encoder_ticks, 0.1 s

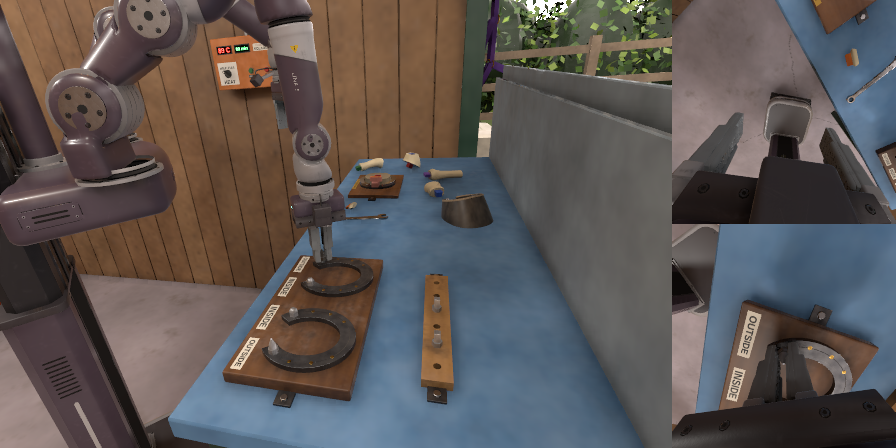R joints 22 47 5 123 3 5 82, 357 -306 49, -1 1 -100, 96 -27 -1, 12. L joints -9 32 9 86 0 54 9, 508 114 238, 0 0 -100, 0 -100 0, 94. Torso joints 819. Base. Camera 73 -873 390, 45 80 -40, 85 -52 -8
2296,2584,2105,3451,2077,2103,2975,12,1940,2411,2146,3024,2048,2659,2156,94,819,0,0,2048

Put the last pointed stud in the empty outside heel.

2295,2593,2097,3454,2036,2101,3370,0,1940,2412,2146,3023,2047,2660,2157,94,818,0,0,2048
